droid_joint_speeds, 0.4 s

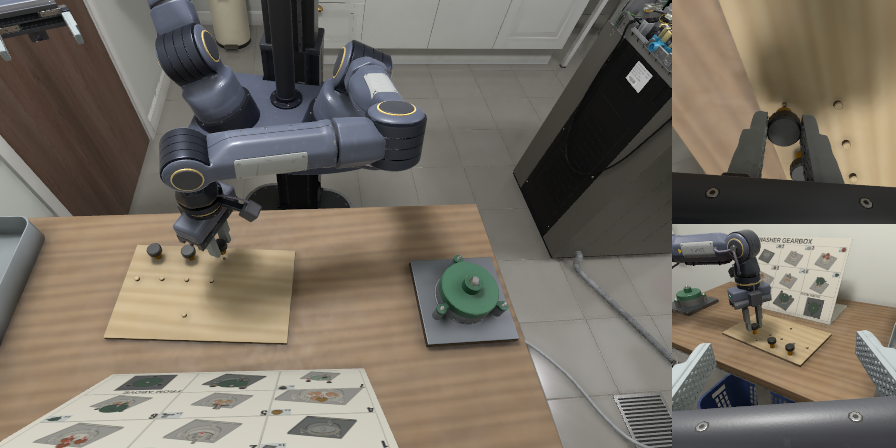R joints -10 -36 -69 113 37 86 66, 230 -392 1132, 74 66 -12, 67 -74 4, 110. L joints 4 70 69 79 107 -93 142, 490 -32 926, 0 0 -100, 96 -29 0, 25. Torso joints 479. Base. Camera 842 196 1543, -57 -2 -82, -10 99 5

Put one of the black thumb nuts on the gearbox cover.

[0.00, 0.00, 0.00, 0.00, 0.00, 0.00, 0.00, 0.00, 0.37, -0.31, 0.16, 0.13, 0.15, -0.13, -0.06, 1.00, 0.000, 0.000, 0.000, 0.000]
